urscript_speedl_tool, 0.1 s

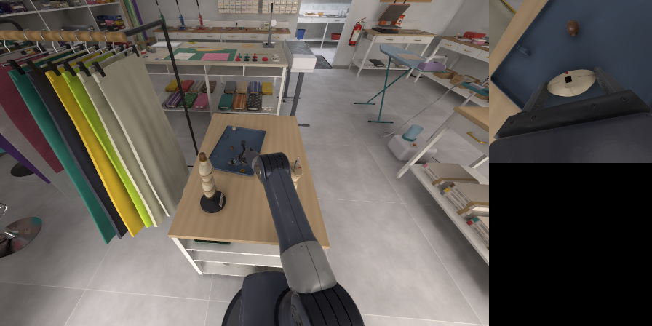R -49 762 777, -37 70 61, 85 0 52, 91. Base. Head 6 45. Camera 1534, 0 71 70, 100 0 0

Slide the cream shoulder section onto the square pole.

speedl(in_tool([0.087, -0.008, -0.122, 0.00, 0.00, 0.00]), a=5)
rq_move(68)
set_base([0.000, 0.000, 0.00])
set_head([0.00, 0.00])
